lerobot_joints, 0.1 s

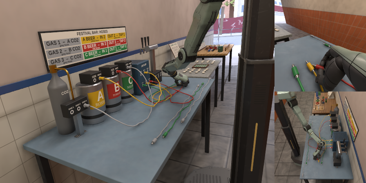R joints 55 31 43 -46 -76 138, 293 -593 798, 6 -44 -90, -99 -14 0, 0, tips 22 41 127, 25 69 129, 8 52 83, -13 48 74. Torso joints 739. Base. Camera 130 1064 1309, 32 -90 -31, -95 -31 -9
{"j1.pos": 55.2, "j2.pos": 31.0, "j3.pos": 42.8, "j4.pos": -46.1, "j5.pos": -76.1, "j6.pos": 138.2, "grip.pos": 0, "thumb_x.pos": 21.6, "thumb_y.pos": 41.3, "thumb_z.pos": 126.9, "index_x.pos": 24.6, "index_y.pos": 68.7, "index_z.pos": 129.2, "middle_x.pos": 8.4, "middle_y.pos": 52.3, "middle_z.pos": 83.2, "ring_x.pos": -13.4, "ring_y.pos": 48.5, "ring_z.pos": 74.4, "t1.pos": 739.1, "forward.pos": 0.0, "left.pos": 0.0, "turn_left.pos": 0.0}

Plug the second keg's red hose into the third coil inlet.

{"j1.pos": 55.2, "j2.pos": 31.3, "j3.pos": 41.6, "j4.pos": -46.6, "j5.pos": -75.8, "j6.pos": 138.7, "grip.pos": 0, "thumb_x.pos": 25.6, "thumb_y.pos": 62.2, "thumb_z.pos": 116.3, "index_x.pos": 29.1, "index_y.pos": 49.9, "index_z.pos": 117.5, "middle_x.pos": 8.4, "middle_y.pos": 52.3, "middle_z.pos": 79.3, "ring_x.pos": -13.4, "ring_y.pos": 49.5, "ring_z.pos": 71.4, "t1.pos": 738.8, "forward.pos": 0.0, "left.pos": 0.0, "turn_left.pos": 0.0}
